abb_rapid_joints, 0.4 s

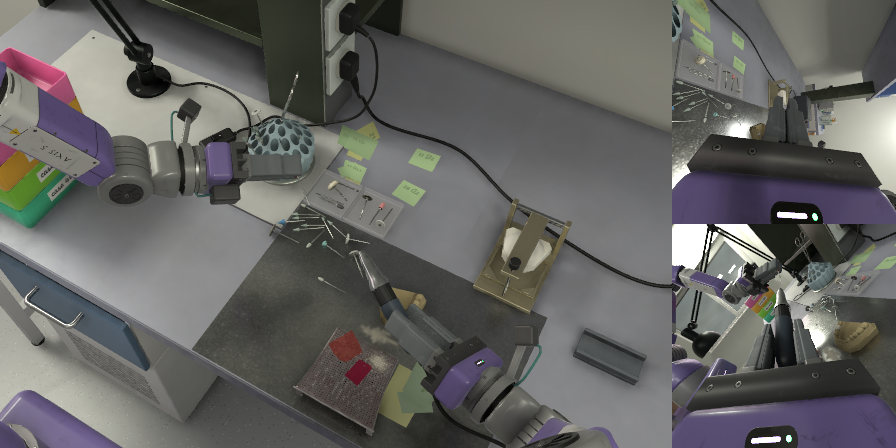R joints 39 53 5 100 63 76 57, 458 -174 134, 29 96 -3, 78 -25 -57, 29. L joints 13 40 6 117 119 44 67, 563 62 191, 68 -68 -27, -16 -50 85, 6. Torso joints 225. Camera 55 -315 950, 49 30 -82, 50 -86 -1
T_ROB_R: MoveAbsJ [39.0,52.5,5.0,100.4,62.7,76.3,56.8], vmax, fine, tool0;
T_ROB_R: g_MoveTo 28.8;
T_ROB_L: MoveAbsJ [13.3,40.2,6.1,116.8,119.0,43.9,66.7], vmax, fine, tool0;
T_ROB_L: g_MoveTo 6.3;
Set_torso [224.9];

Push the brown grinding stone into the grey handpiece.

T_ROB_R: MoveAbsJ [39.0,52.5,5.0,100.4,62.8,76.4,56.8], vmax, fine, tool0;
T_ROB_R: g_MoveTo 1.4;
T_ROB_L: MoveAbsJ [10.1,45.6,10.5,120.2,131.2,49.5,65.0], vmax, fine, tool0;
T_ROB_L: g_MoveTo 0.2;
